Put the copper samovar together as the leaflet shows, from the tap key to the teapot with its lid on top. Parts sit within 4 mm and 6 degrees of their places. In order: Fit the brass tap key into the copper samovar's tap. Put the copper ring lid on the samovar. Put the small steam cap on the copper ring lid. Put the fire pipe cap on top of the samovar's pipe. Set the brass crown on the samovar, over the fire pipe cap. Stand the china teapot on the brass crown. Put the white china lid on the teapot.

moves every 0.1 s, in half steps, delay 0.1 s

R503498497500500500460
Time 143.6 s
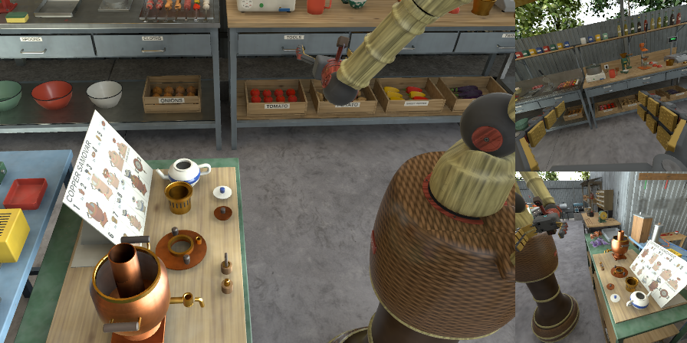C541 R549645553500514599599516498132e599552446

R497500489494504500460
R487504471489508500460
R476506453482514502500
R470510439475518503500
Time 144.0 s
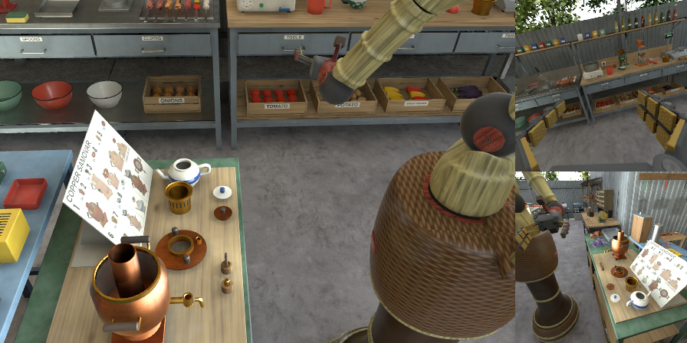C541 R547647549504519598599515493129e598551446

R466510432470522505460
R466512432469522506460
R466512434469522506460
R467512436468522508460
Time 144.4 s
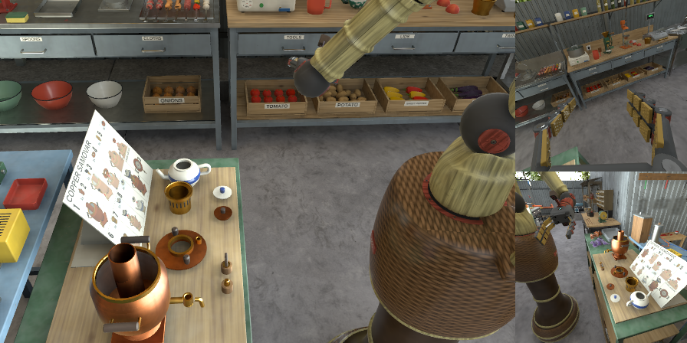C541 R539649535517539591596516476096e593547443

R467512436468522511463
R467512436469522512500
R469510437469524512500
R469510437471524513500
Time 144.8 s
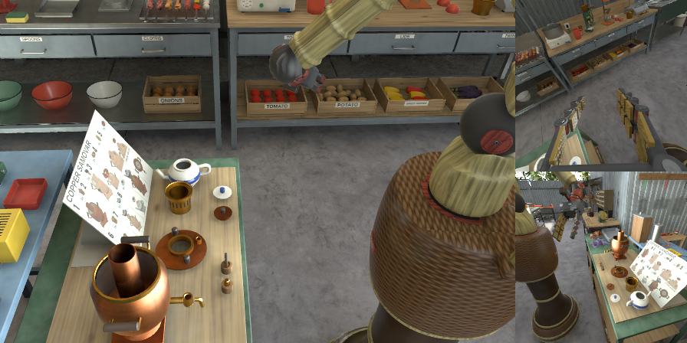C541 R533652523525556579590516460064e588543443

R469510440471522516500
R469510440471522516500
R470510441471524516500
R469510440472524518500e486500506
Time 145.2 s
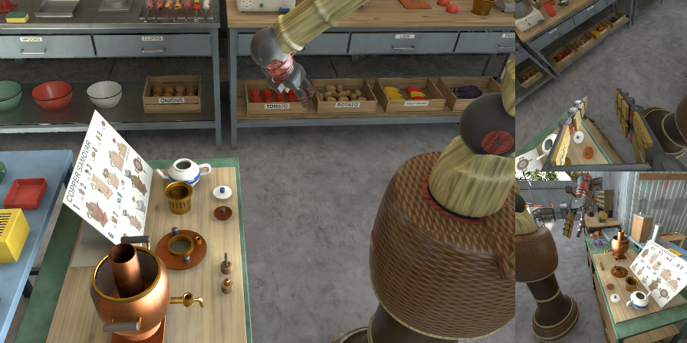C541 R525655509530575558579514441054e585541443

R469510440474522519500e492500503
R469508440475522520500e494500503
R470508441475524523500e496496504
R469510443475524523500e499498504
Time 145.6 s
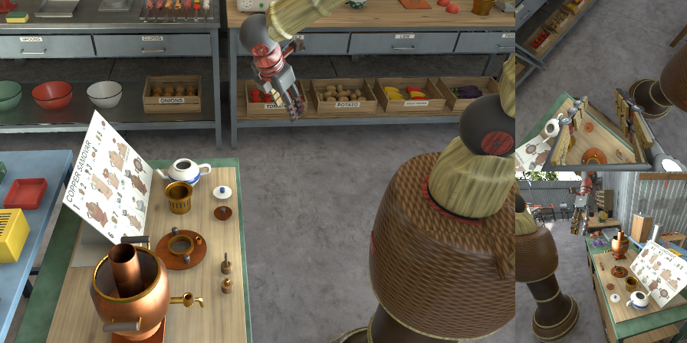C541 R518658496527588539567512427054e584540443

R469508443477522525500e500498503
R467508441477522525500e504500501
R466508440478524526500
R467510439479524525500
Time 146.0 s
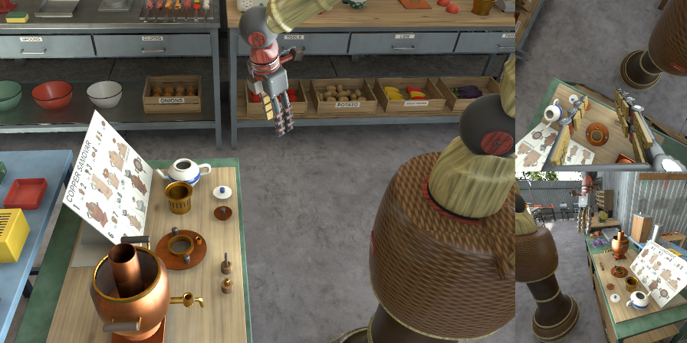C541 R511660484516596521552509415054e585540443

R467508439481522526500
R466510440482522527500
R465508439484524529500
R466510437484524529500
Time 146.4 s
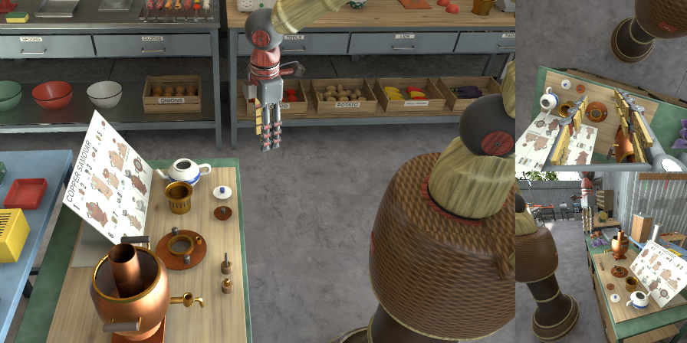C541 R503663471501600507536506407054e588539441

R464508436485522530500
R464510436485522530500
R463506440489520529500
R469508446491518524500
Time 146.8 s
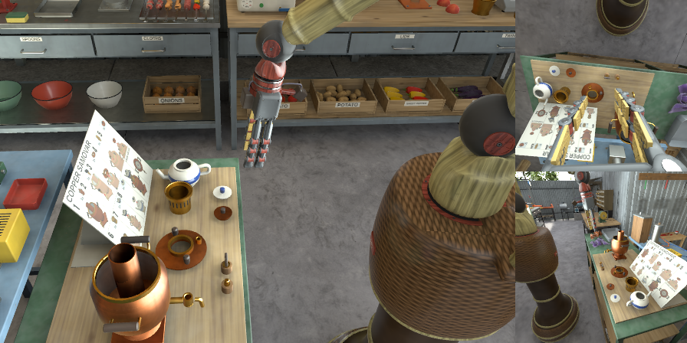C541 R495665458481598499520503402054e593539438

R475506454492514520500
R478504462493512519500
R487502476496508513500
hold
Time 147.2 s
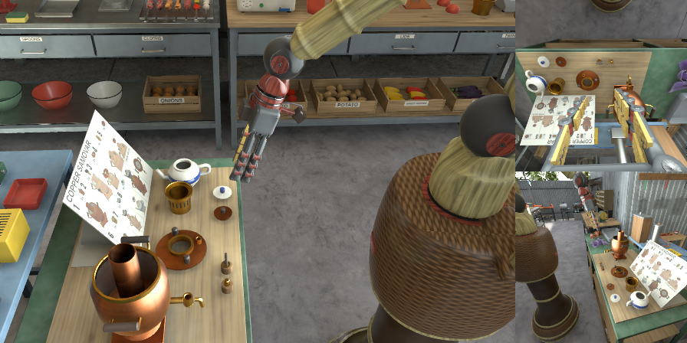C541 R489667448467594497510501400054e595540436

hold
R501496501
hold
R501498501
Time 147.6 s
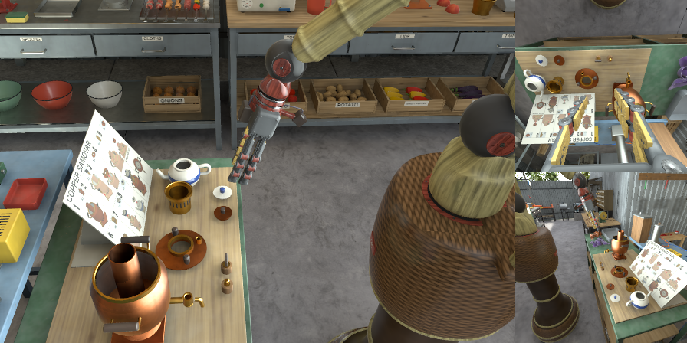C541 R489667448466594497509500400054e596540436

R503502503
R504510501e500524500
R504522501
R504532501e500542500
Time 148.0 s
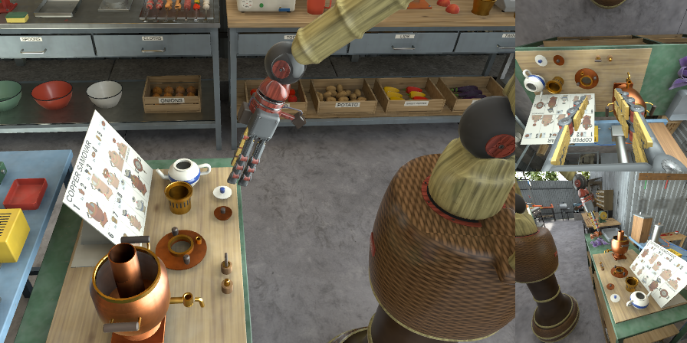C541 R489669448466594497509500400054e596541436

R500534503e497546500
R504550501e496554502
R501552501e490550502
R501552501e490550502
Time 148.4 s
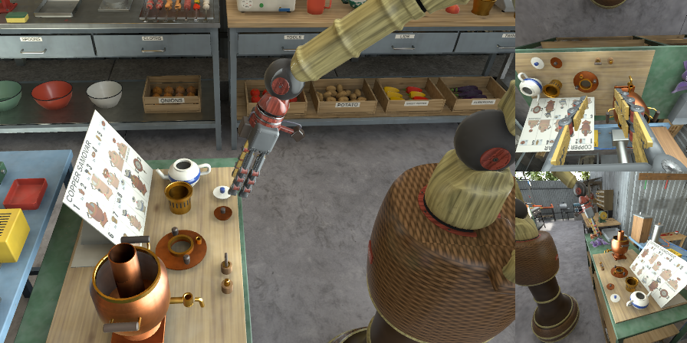C541 R489678448466594497509500400054e596551436

R501546501e494548500
R504544501e496548502
R504542501e496546502
R503538503e496544502
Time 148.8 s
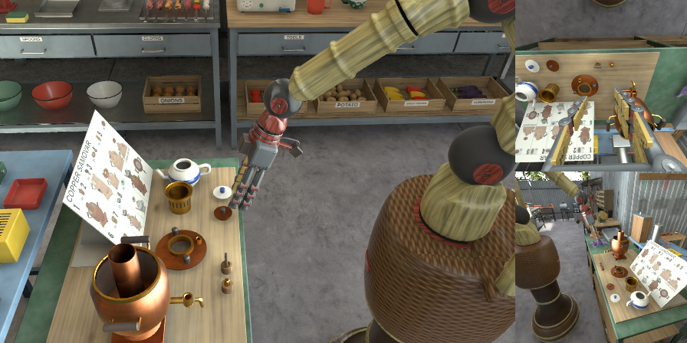C541 R489689448466594497509500400054e596561436

R501536501e496542502
R501538501e494542500
R503540500e494542500
R501538501e496542502
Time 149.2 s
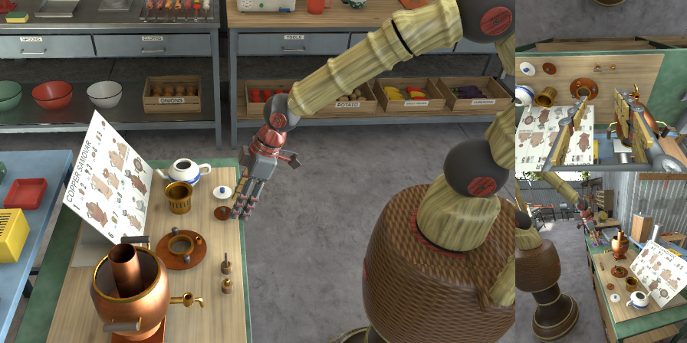C541 R489698448466594497509500400054e595570436

R503536503e496542502
R503536503e496542502
R504536501e497540500
R503534500e496540502
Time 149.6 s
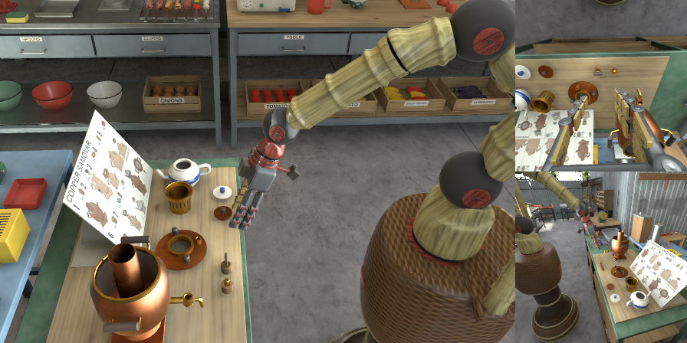C541 R489706448466594497509500400054e596578436

R501534501e496538502
R501536501e493540502
R501536501e494540500
R503536500e496540502
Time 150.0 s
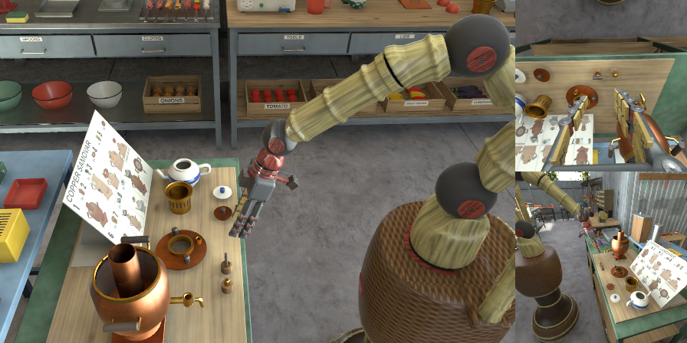C541 R489714448466594497509500400054e595586436

R503534500e496538502
R503530503e496536502
R503528503e496534502
R501528501e496534502
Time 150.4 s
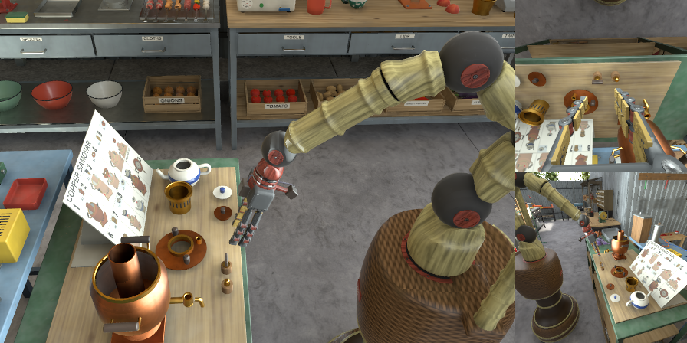C541 R489722448466594497509500400054e596594436

R501532501e494536500
R501532501e496536502
R503530500e497534500
R503522500e500532500
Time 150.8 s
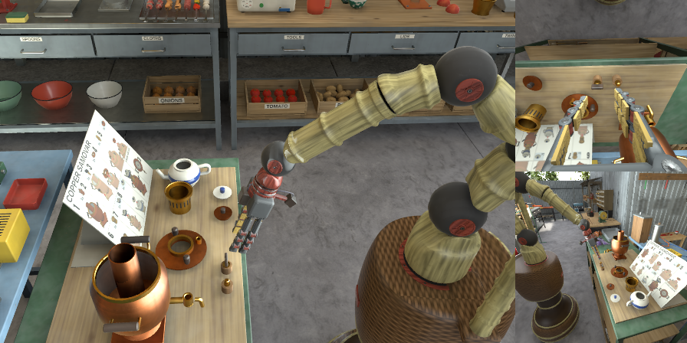C541 R489729448466594497509500400054e595601436

R501514501e503528500
Re500516500
hold
hold
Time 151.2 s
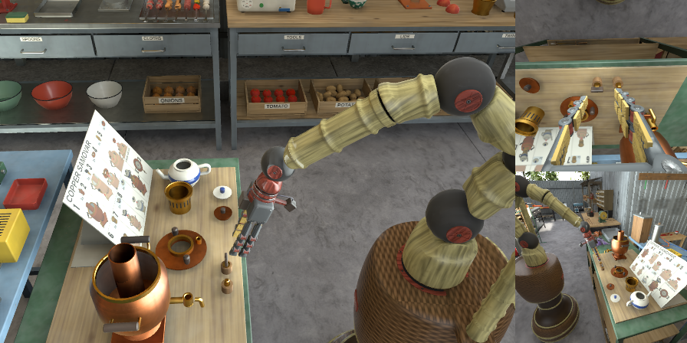C541 R489731448466594497509500400054e597606436

R504500501
hold
R501502501
R493518504
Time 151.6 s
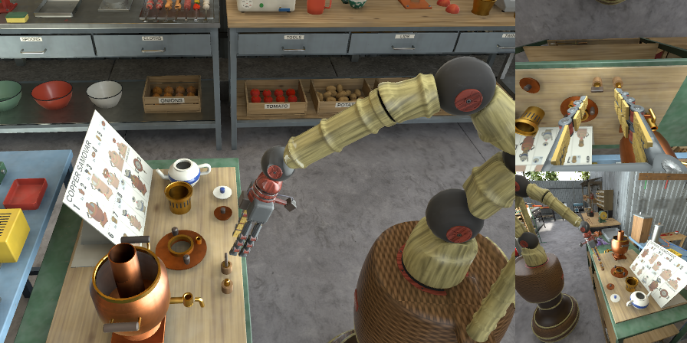C541 R489732448466594497509500400054e597606436

R483536509499502501500
R473554513
R472564515499504501500
R475562509
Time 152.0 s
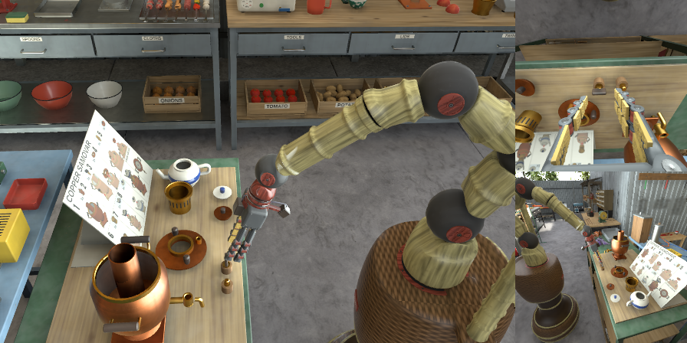C541 R485740450466594497508500400054e590609437

R482554502
R487540499
R493530499
R497514500
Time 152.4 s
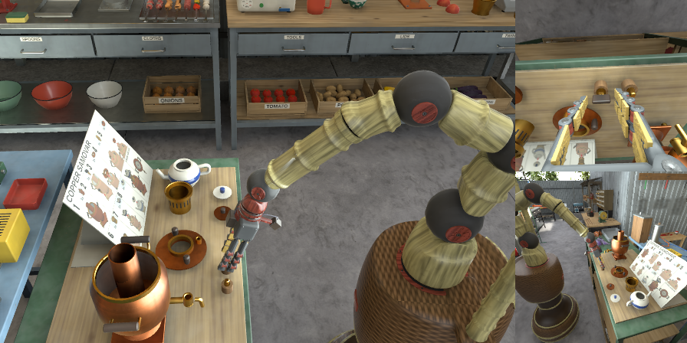C541 R480752450466594497507499400054e580615439

R499502501
hold
hold
hold
hold
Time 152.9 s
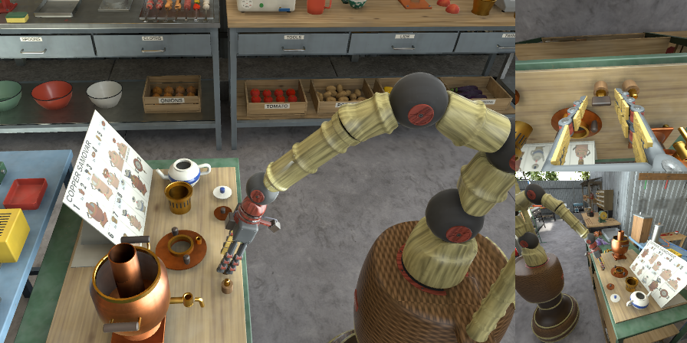C541 R480753450465594497507499400054e579616439

R501496501
R504494501
hold
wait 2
R501498501500500500460
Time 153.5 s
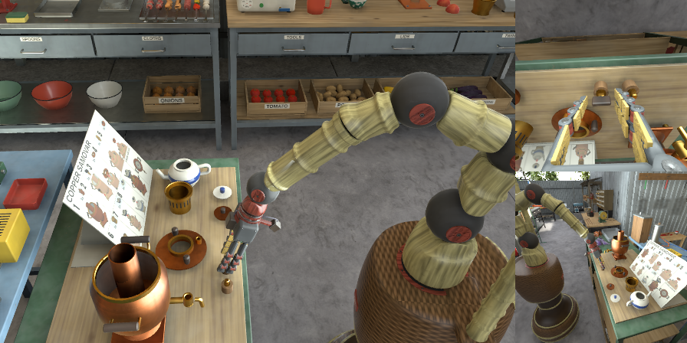C541 R480753450465594497507499400054e579616439

R501496501500500500460
R501496501500500500460
hold
R501498501500500500460
R501498501500500500460
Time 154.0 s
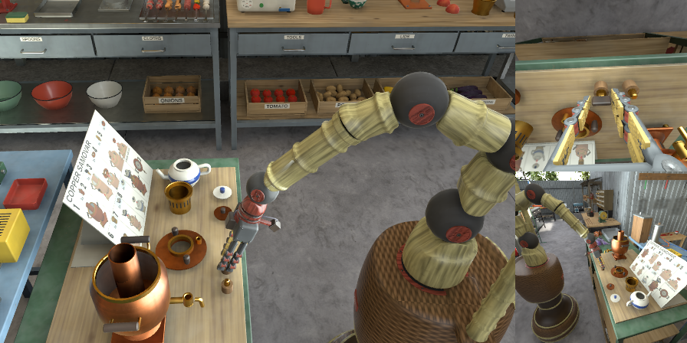C541 R480753450466594497507500400037e579616439

R501496501500500500490
R501496501500500500490
R501498501500500500490
hold
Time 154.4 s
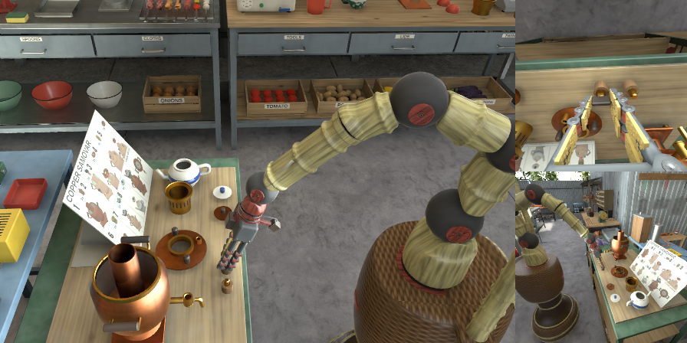C541 R480753450466594497507499400035e579616439

hold
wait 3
R503480500
R501458499
R498432493
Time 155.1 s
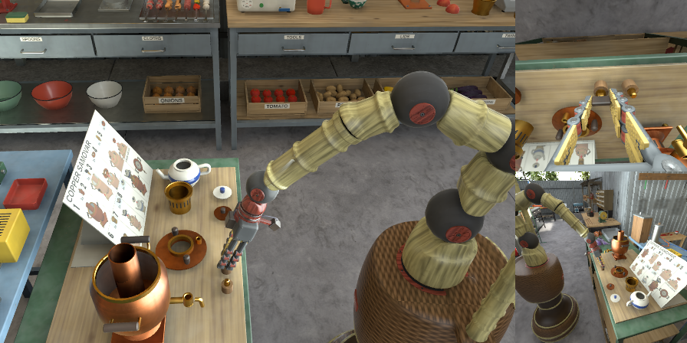C541 R480752450466594497507499400035e579616439

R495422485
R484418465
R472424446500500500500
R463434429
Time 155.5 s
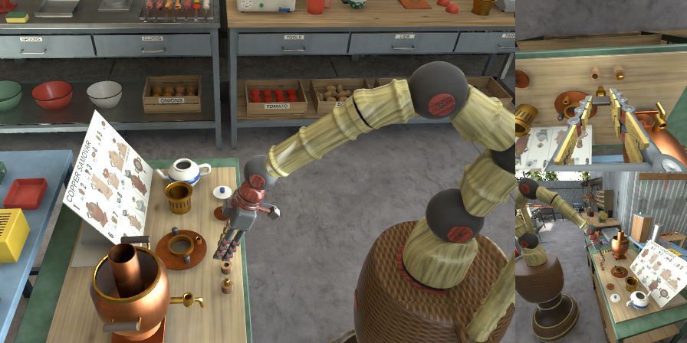C541 R478735445466594497507500400035e585609437

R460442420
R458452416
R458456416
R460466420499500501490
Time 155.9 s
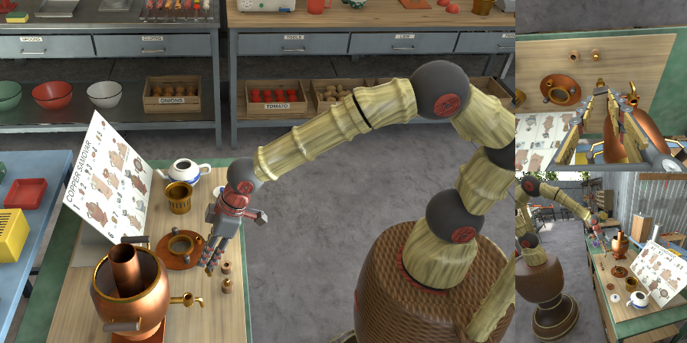C541 R469724428466594498507500400024e583606432

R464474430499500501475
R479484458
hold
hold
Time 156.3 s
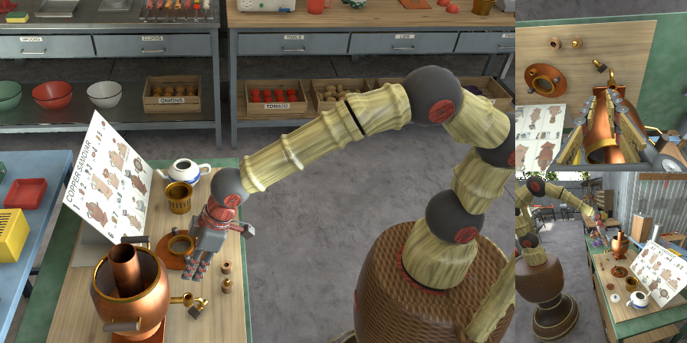C541 R462720415466594498507500400017e579606428

R503496503500500500500
hold
R503500500500498500530
R514508502499492499500
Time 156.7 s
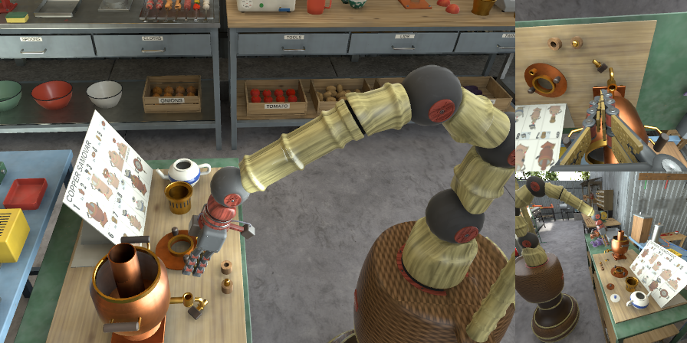C541 R462720416466594498507500400000e578606427

R528516508500484497500
R543526510500476494500
R551530513501470493500
R554534513503466491500
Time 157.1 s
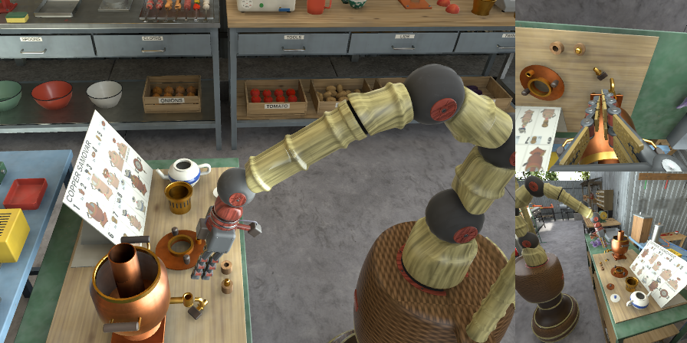C541 R469725417469595494520500402006e580606429

R551534513503464491500
R544540514503464491500
R533546515503462491500
R512550514504462490500
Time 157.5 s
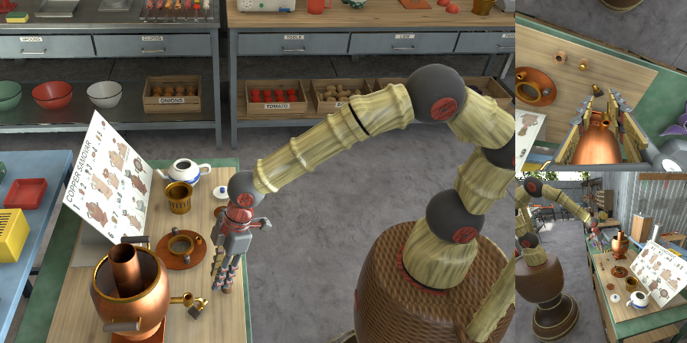C541 R478733419477597489544500410030e581607430

R490550513505464491500
R473548511505466491500
R463542507506466494500
R462532502504470496500
